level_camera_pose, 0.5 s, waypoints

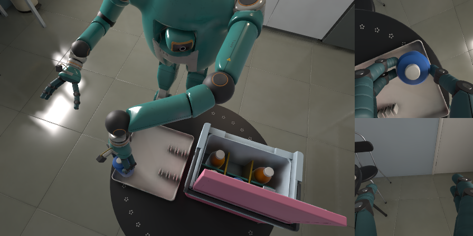R -458 749 452, -30 35 -89, -95 1 32, 126, tips 0 -75 146, 12 74 147, -12 74 147. L -180 749 200, -15 97 -20, -72 3 70, 51, tips 0 34 145, 12 -34 147, -12 -34 147. Base. Camera 1619, 3 89 45, 100 -3 0
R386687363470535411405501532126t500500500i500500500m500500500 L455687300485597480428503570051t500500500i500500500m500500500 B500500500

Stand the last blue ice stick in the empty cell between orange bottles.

L456672300485597480428503570035t500477493i500519496m500519496
